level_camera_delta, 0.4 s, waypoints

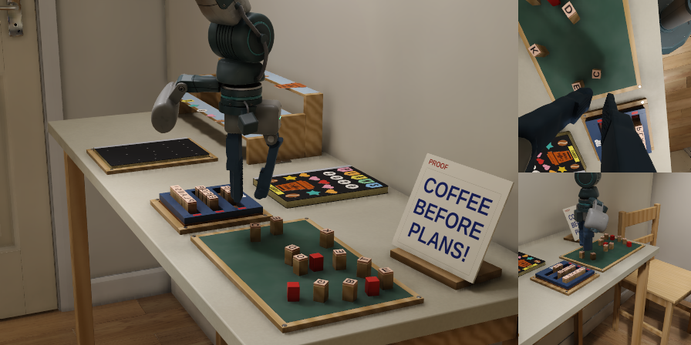R -27 436 1289, 0 100 1, -99 0 13, 21. Camera 502, 0 30 95, 100 0 0

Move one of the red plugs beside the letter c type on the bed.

R569504408499577501500
